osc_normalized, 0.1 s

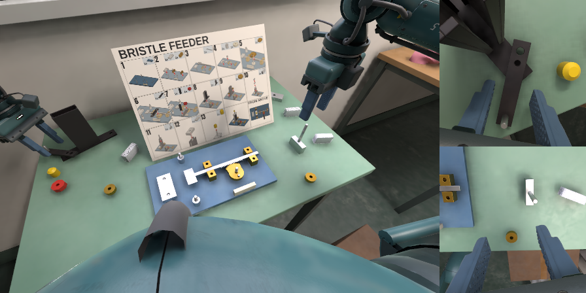R 398 -299 982, 0 -1 -100, 39 -92 0, 52. L 553 385 841, -11 -24 -97, -92 40 0, 40. Base. Head -12 50. Camera 105 -16 1260, 63 -13 -77, -21 -98 0

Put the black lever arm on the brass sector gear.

[0.000, 0.000, 0.000, 0.000, 0.000, 0.000, 0.05, 0.003, 0.001, -0.009, -0.043, 0.066, 0.012, 0.27, 0.000, 0.000, 0.000, 0.000, 0.000]
